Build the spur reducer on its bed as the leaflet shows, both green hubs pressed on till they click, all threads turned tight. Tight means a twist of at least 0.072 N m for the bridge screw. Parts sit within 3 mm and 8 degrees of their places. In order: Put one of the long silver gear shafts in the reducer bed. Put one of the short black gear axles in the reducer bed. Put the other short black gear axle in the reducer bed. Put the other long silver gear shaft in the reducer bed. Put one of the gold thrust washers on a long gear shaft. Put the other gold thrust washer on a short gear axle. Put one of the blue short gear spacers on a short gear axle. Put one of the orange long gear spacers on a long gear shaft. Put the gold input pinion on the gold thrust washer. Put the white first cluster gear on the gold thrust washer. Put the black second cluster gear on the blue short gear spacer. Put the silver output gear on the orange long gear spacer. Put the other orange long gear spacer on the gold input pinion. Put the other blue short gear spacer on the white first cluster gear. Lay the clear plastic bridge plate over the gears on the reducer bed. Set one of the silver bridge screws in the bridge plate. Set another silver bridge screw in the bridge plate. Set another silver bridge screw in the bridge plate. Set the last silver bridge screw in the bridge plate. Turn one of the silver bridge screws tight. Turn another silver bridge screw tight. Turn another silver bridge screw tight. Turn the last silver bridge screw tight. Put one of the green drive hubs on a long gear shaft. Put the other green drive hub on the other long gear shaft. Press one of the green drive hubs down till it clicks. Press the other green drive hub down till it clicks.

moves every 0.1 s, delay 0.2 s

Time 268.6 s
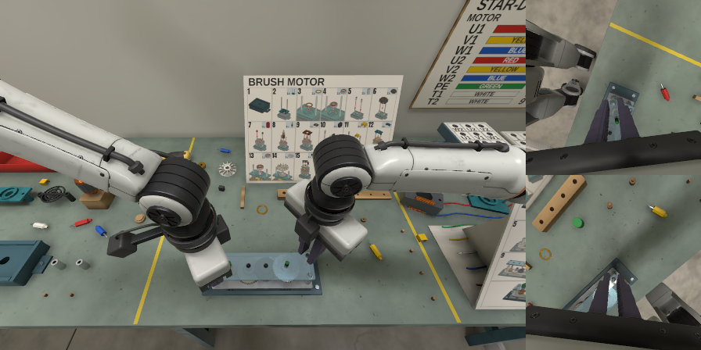C548 R519618296500600500561500421018e593551289 L471618286500600500448500586018e406512291 E500548

hold
R501492505500498500500 L495491502501496499500
R503485514500495500520 L487484504501490499521
R505491533500490500500 L470487508501481499500
R509502551500485500500 L453493514502472498500
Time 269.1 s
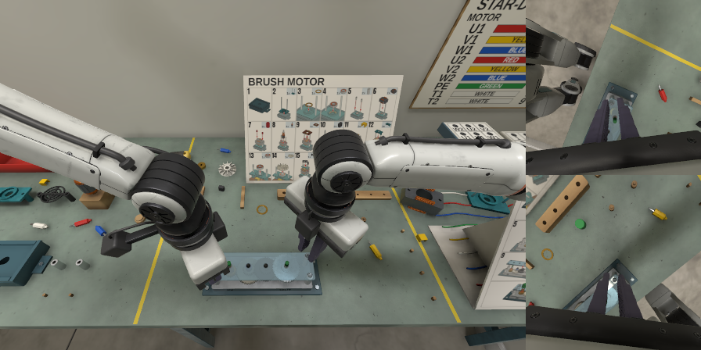C548 R519615298500600500563500423018e593550289 L469615287501600501445500583018e404511290 E500548

R510510560500483500500 L444498517503467497500e435522456
R510513560501483500500 L440502517503465498500e437534450
R509517547501486500500 L438504516503465499500e447536446
R506518531501490500500 L438503517504465500500e460529446
